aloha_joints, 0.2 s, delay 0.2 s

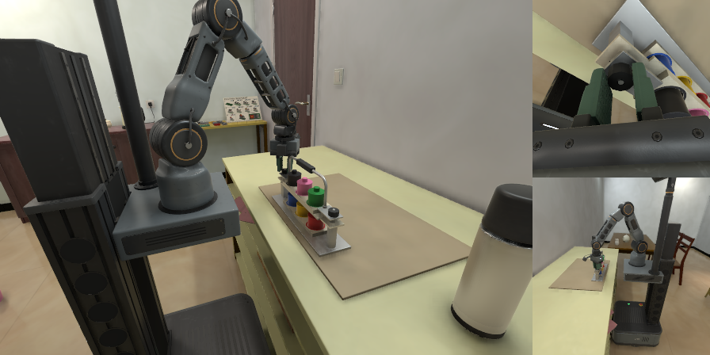R joints -21 21 124 -1 37 -31, 401 129 888, -2 -2 -100, 80 -61 0, 25. Torso joints 486. Base. Camera 90 -632 1181, 28 89 -37, 95 -31 -4
[-0.369, 0.365, 2.159, -0.022, 0.646, -0.532, 0.27, 0.486, 0.000, 0.000, 0.000]

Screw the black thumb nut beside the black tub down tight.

[-0.374, 0.361, 2.165, -0.046, 0.629, -1.131, 0.43, 0.486, 0.000, 0.000, 0.000]
